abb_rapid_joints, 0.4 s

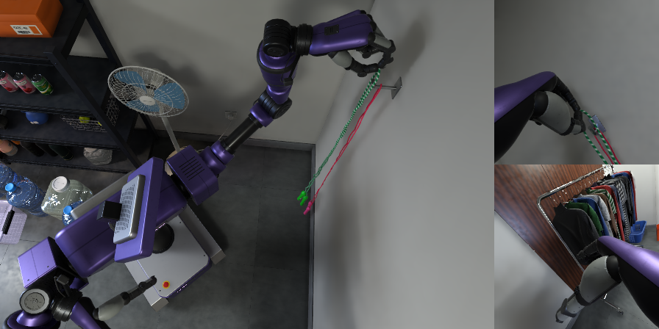R joints 125 33 -40 136 -102 102 -36, 530 -47 1234, 30 84 -45, 94 -35 -3, 168, tips 26 -19 216, 37 182 218, 7 183 219, -22 184 213, -49 181 180. L joints 12 110 88 85 45 -95 16, 430 938 1584, 57 58 -59, -41 -42 -81, 0, tips 31 -68 195, 32 -90 197, 12 -79 110, -18 -75 98, -39 -74 89. Torso joints 151. Camera 701 188 2328, -33 26 -91, 63 78 0
T_ROB_R: MoveAbsJ [125.5,33.2,-39.9,136.2,-101.8,101.9,-35.9], vmax, fine, tool0;
T_ROB_R: g_MoveTo 168.0;
T_ROB_R: Set_thumb [26.2,-18.6,216.2];
T_ROB_R: Set_index [36.8,182.3,218.3];
T_ROB_R: Set_middle [7.0,183.1,219.3];
T_ROB_R: Set_ring [-21.9,183.8,212.8];
T_ROB_R: Set_little [-49.1,180.7,180.0];
T_ROB_L: MoveAbsJ [12.3,110.2,88.1,85.3,45.0,-95.2,15.7], vmax, fine, tool0;
T_ROB_L: g_MoveTo 0.0;
T_ROB_L: Set_thumb [31.3,-68.4,195.1];
T_ROB_L: Set_index [32.3,-90.2,197.4];
T_ROB_L: Set_middle [11.7,-78.6,109.7];
T_ROB_L: Set_ring [-17.8,-75.3,97.7];
T_ROB_L: Set_little [-38.9,-73.5,88.9];
Set_torso [150.8];

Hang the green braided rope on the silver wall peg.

T_ROB_R: MoveAbsJ [125.4,33.3,-39.9,136.1,-101.8,101.9,-36.0], vmax, fine, tool0;
T_ROB_R: Set_thumb [26.1,-18.5,216.2];
T_ROB_R: Set_index [36.9,182.3,218.3];
T_ROB_R: Set_middle [6.9,183.1,219.3];
T_ROB_R: Set_ring [-22.0,183.8,212.8];
T_ROB_L: MoveAbsJ [12.7,107.1,87.3,86.5,44.5,-92.7,14.8], vmax, fine, tool0;
T_ROB_L: Set_thumb [31.8,-86.7,186.6];
T_ROB_L: Set_index [36.1,-72.7,187.4];
T_ROB_L: Set_middle [11.7,-78.0,109.9];
T_ROB_L: Set_ring [-17.5,-75.7,97.2];
T_ROB_L: Set_little [-38.1,-73.5,88.9];
